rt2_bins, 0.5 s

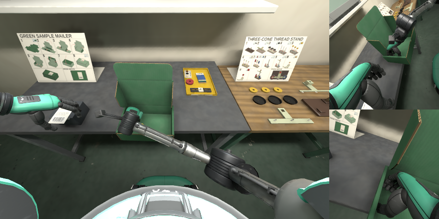R 420 188 811, 4 34 -94, 99 -11 0, 44, tips 15 17 124, 21 77 125, 4 76 125, -13 77 122, -27 79 109. L 335 364 956, -1 0 -100, -71 71 1, 66, tips 15 -6 124, 21 -88 125, 4 -88 125, -13 -89 121, -27 -91 109. Base. Head 0 47. Camera 125 0 1305, 60 0 -80, 0 -100 0

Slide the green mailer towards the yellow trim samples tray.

0 127 93 131 134 113 141 138 128 128 128 128 128 128 128 128 128 128 128 128 128 128 128 128 128 128 128 128 128 78 128 128 128 128 128 128 128 128 128 128 128 128 128 128 128 128 128 128 128 128
